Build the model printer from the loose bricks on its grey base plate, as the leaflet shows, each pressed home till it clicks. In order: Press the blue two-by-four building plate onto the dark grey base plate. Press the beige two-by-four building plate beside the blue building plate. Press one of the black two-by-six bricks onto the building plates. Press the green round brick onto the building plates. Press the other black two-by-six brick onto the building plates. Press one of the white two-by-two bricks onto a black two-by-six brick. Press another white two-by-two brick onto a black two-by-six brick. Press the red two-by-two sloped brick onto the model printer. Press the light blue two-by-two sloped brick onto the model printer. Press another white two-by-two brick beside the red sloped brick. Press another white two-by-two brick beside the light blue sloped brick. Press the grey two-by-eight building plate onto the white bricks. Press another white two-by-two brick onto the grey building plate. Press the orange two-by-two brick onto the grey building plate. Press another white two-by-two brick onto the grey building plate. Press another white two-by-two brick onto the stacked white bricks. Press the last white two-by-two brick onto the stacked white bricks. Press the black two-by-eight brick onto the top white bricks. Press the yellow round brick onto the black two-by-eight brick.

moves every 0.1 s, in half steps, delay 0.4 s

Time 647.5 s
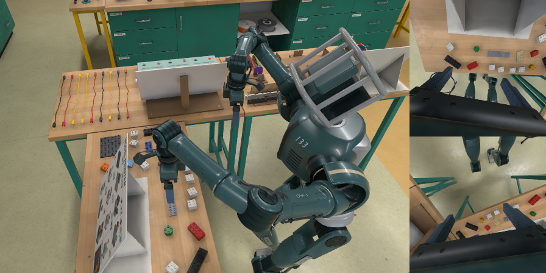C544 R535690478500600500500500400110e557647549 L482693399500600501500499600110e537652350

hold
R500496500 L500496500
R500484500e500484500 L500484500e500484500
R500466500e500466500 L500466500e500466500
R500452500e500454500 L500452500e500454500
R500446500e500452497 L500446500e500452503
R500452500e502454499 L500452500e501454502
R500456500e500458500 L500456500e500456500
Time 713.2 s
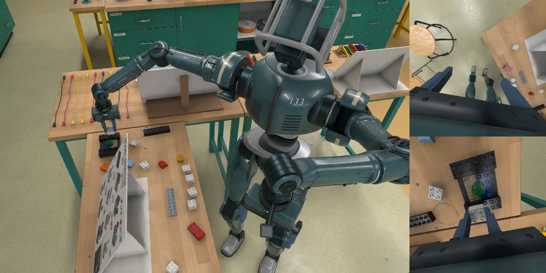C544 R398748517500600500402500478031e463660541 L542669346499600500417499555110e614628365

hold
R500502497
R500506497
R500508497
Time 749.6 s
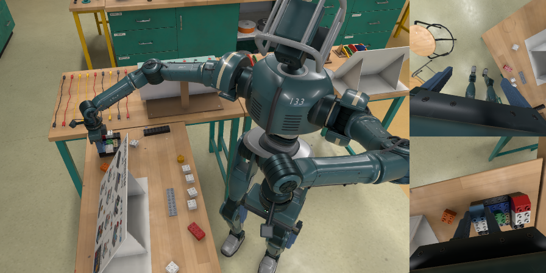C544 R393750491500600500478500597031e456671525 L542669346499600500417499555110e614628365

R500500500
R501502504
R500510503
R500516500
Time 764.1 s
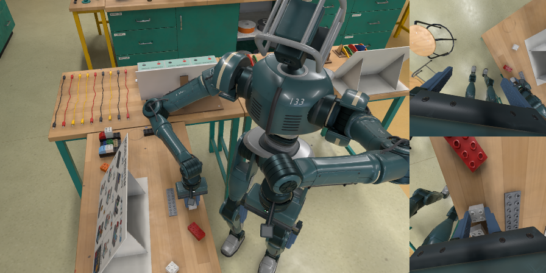C544 R497758424500600500403500476031e460693489 L542669346499600500417499555110e614628365

R464408552
R455414556
R448420561
R441428564
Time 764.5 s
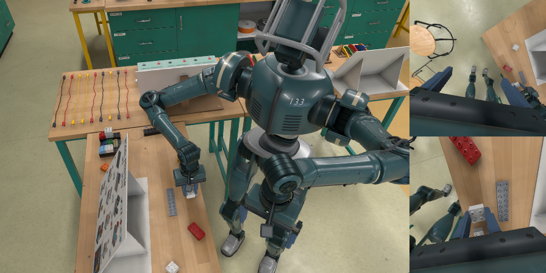C544 R494743429500600499403500476031e457687494 L542669346499600500417499555110e614628365

R436436565
R430446567
R425452566
R419460568
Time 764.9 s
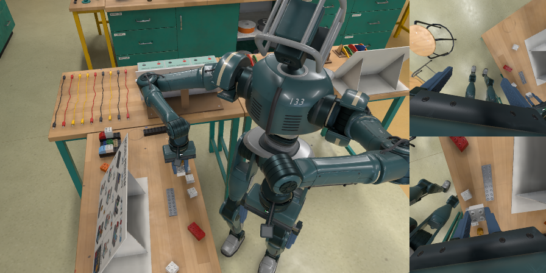C544 R484725441500600500403500476031e453676508 L542669346499600500417499555110e614628365

R416468568500502500500
R415476566
R413484567
R409494565
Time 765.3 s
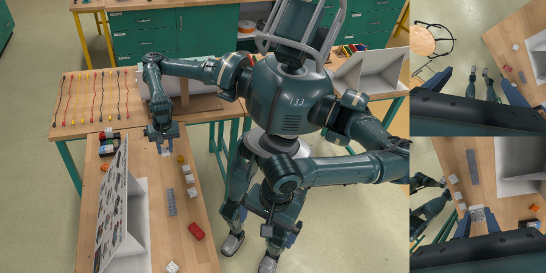C544 R469714455500600500403500476031e456664528 L542669346499600500417499555110e614628365

R408502564
R408512561500500500500e518490524
R409522558e511498514
R408532554e502502503
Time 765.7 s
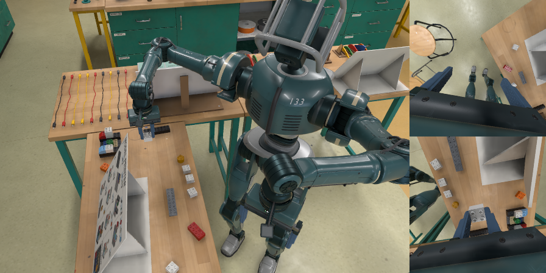C544 R448710471500600500403500477031e466654545 L543669346499600500417499555110e614628365

R410544550
R415556543
R419568535498502501500
R428580527
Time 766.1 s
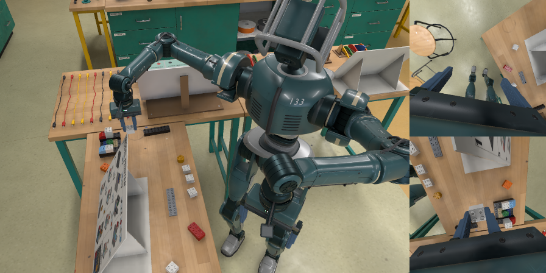C544 R431713482501600500403501477031e468653548 L542669346499600500417499555110e614628365

R437588519
R448588511
R460580503
R476560498
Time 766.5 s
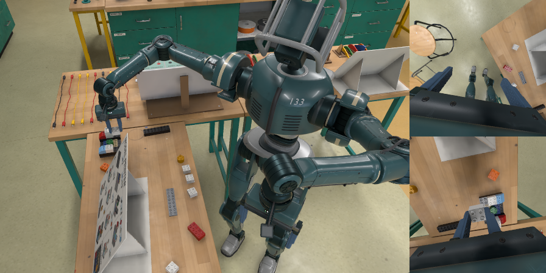C544 R411727492501600499402501478031e464656543 L542669346499600500417499555110e614628365

R489540496
R498520497
R500506497
hold
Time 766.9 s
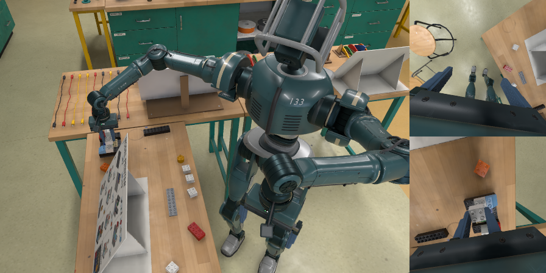C544 R403742494500600500402500478031e461661537 L542669346499600500417499555110e614628365

hold
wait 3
R500500497
hold
hold
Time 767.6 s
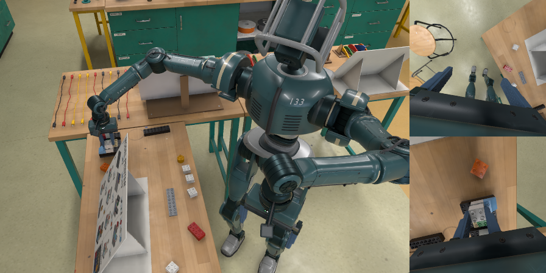C544 R402746494500600500403500478031e460664535 L542669346499600500417499555110e614628365

hold
R498502501
R497504500501500502500
R499506498
R500506500
hold
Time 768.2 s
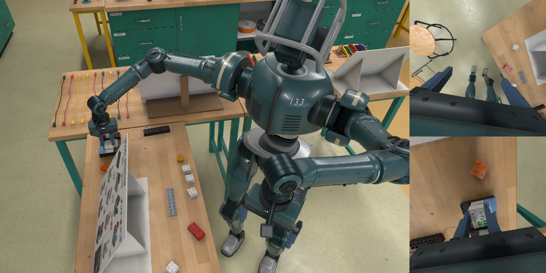C544 R402746493500600500403500478031e459664534 L542669346499600500417499555110e614628365

R502502503
R501502504
R495504504
R496510501
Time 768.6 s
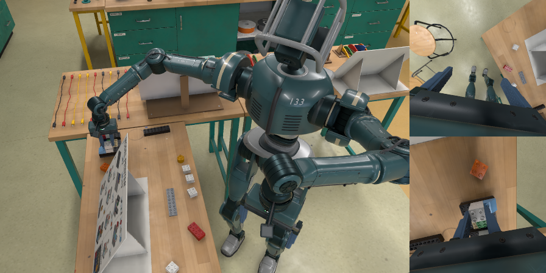C544 R402746493499600500403499478031e459664534 L543669346499600500417499555110e614628365

R499520498
R500526497
R502532499
R502524499502500499500
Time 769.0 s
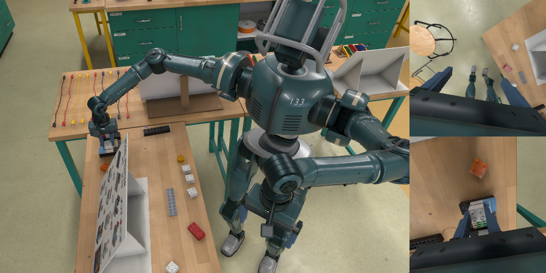C544 R402747494499600500403499478031e459664534 L543669346499600500417499555110e614628365

hold
R502512499
R502502499
R502500499
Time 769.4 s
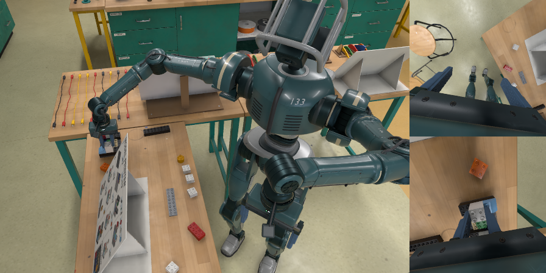C544 R402748493499600500402499478031e459665534 L543669346499600500417499555110e614628365

hold
hold
hold
R500500500502500499510
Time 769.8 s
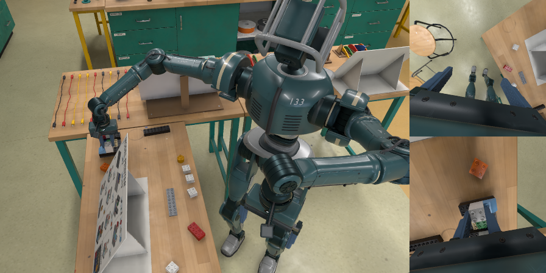C544 R402748493499600500402499478031e459665534 L542669346499600500417499555110e614628365

hold
R500498500500500500500
hold
R498496501
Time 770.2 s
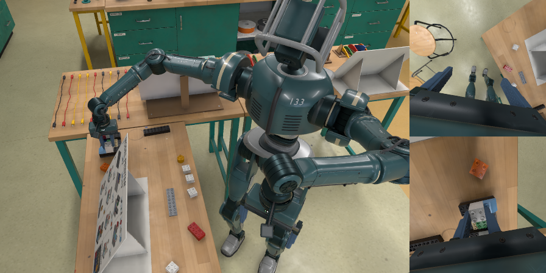C544 R402748493499600501402499478034e459665534 L542669346499600500417499555110e614628365

R498482501
R504460502
R523434508
R545414514
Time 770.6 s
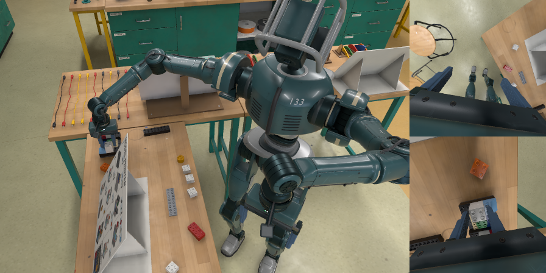C544 R402747493499600501402500478041e459664534 L542669346499600500417499555110e614628365

R564410512
R577414503
R587430490502502499500e537472547
R596444478e534482539
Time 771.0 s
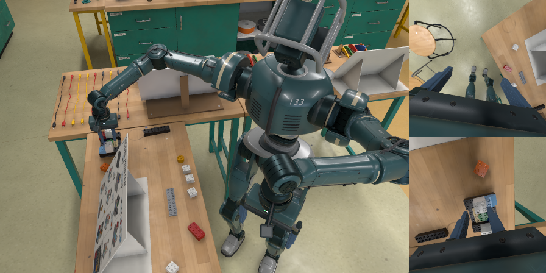C544 R405737494499600501402499478041e461661537 L542669346499600500417499555110e614628365

R601464465e526486528
R603484453
R600502443500502497500
R596514438
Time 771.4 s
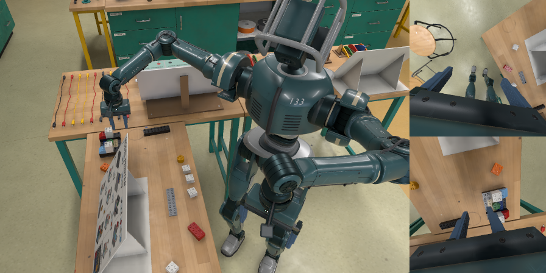C544 R421721494499600501402499479041e469652549 L542669346499600500417499555110e614628365

R591524432499502498500
R586532428
R578542424
R573548423500502500500
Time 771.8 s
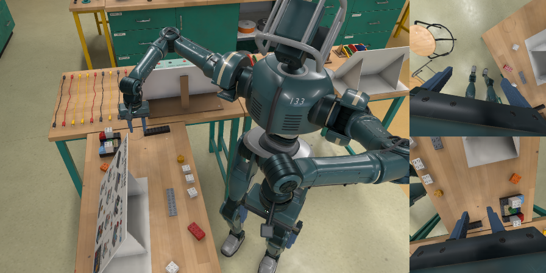C544 R442718484499600501402499480041e472650552 L543669346499600500417499555110e614628365

R567552420
R562556419
R552560416
R545562417499502498500
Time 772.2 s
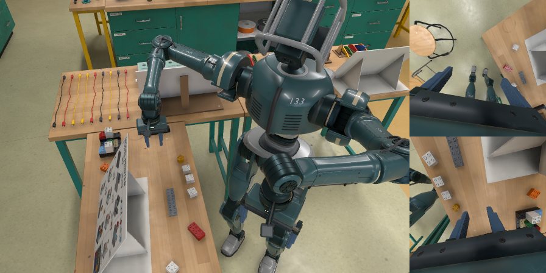C544 R460725469500600500402500481041e465655544 L543669346499600500417499555110e614628365

R537566413
R529566411
R513562418e500550413
R502554429498502501500
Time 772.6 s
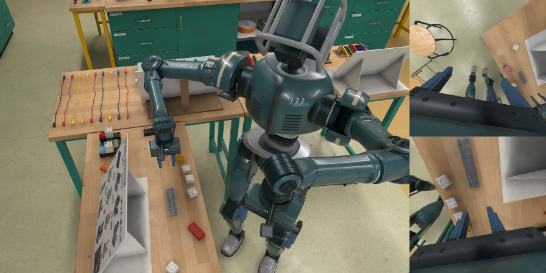C544 R473737451500600501402500481041e456668526 L542669346499600500417499555110e614628365

R495538446
R493524468
R495510486
R498504497
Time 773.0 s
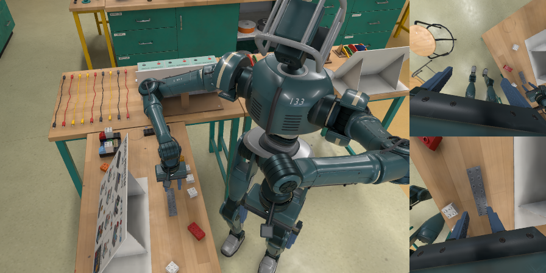C544 R477752432500600500402500483041e455683503 L542669346499600500417499555110e614628365

hold
hold
hold
hold
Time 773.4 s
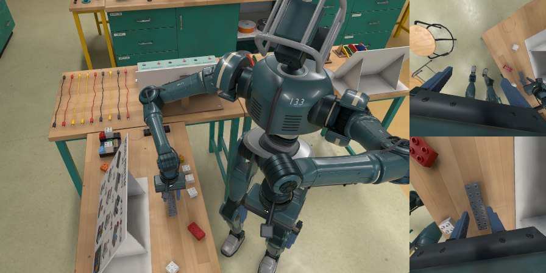C544 R477755428500600500401500483041e456686499 L542669346499600500417499555110e614628365

R498508501500498500500
R498518501
R498518501502498499500
R500512500
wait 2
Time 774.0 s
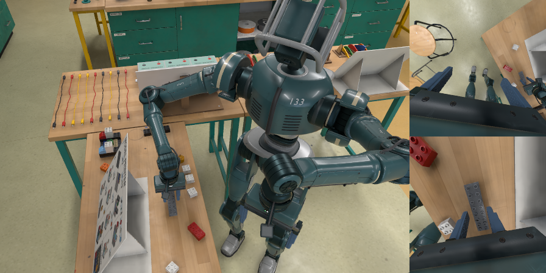C544 R476756428500600500402500482041e456686499 L542669346499600500417499555110e614628365

R500500500498500501460
hold
hold
hold
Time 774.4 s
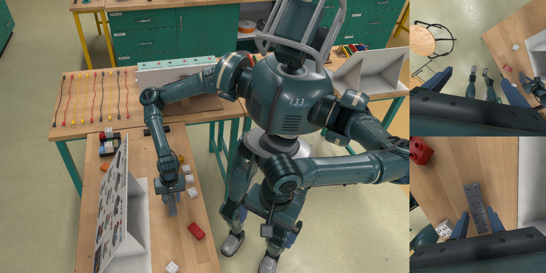C544 R476758428500600500402500481041e456687499 L542669346499600500417499555110e614628365

hold
hold
R501498502
R503486508
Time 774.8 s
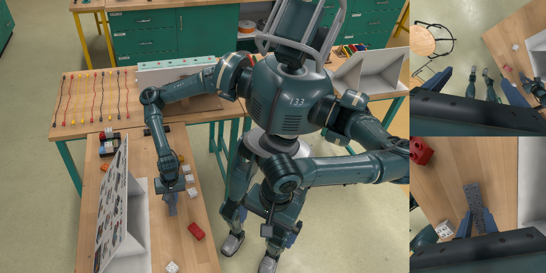C544 R476758428500600500402500481025e456687499 L542669346499600500417499555110e614628365

R505468516
R505444536
R505428556
R498422571502498499500
R490424580502498499500
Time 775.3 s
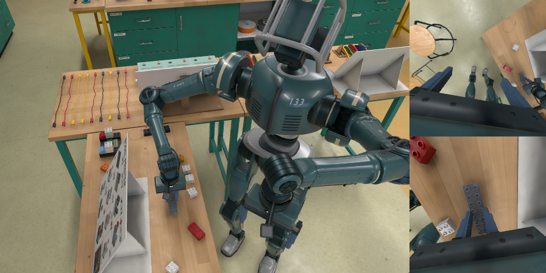C544 R477755429500600500402500481025e456685501 L542669346499600500417499555110e614628365

R478428584
R469434583
R461442584
R453448585500498500500
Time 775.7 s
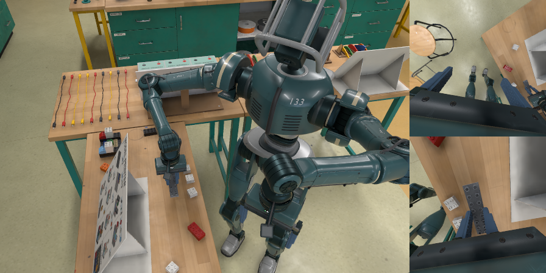C544 R477741441500600499402500481025e454678510 L542669346499600500417499555110e614628365

R446454585
R441460584
R434466582502500499500
R430472580
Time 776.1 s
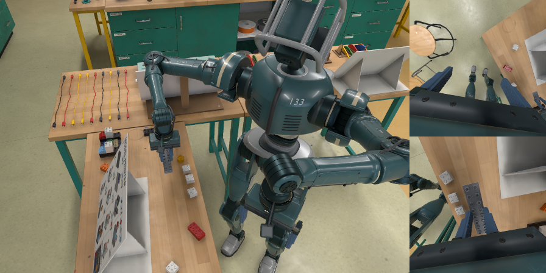C544 R470728459500600500402500481025e458665530 L542669346499600500417499555110e614628365

R426478578500498500500e545472544
R422486576
R418492571
R416500568
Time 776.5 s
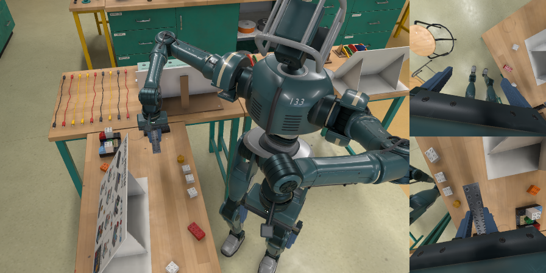C544 R457720476500600500402500480025e468652548 L543669346499600500417499555110e614628365

R411510561
R407520557500498500500
R407532547
R409542538
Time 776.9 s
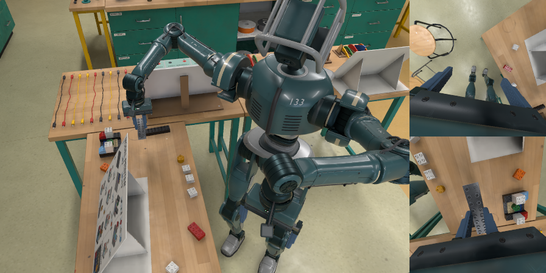C544 R440717492500600499402500479025e476647556 L543669346499600500417499555110e614628365

R409554525
R414562515
R426566501
R442564493
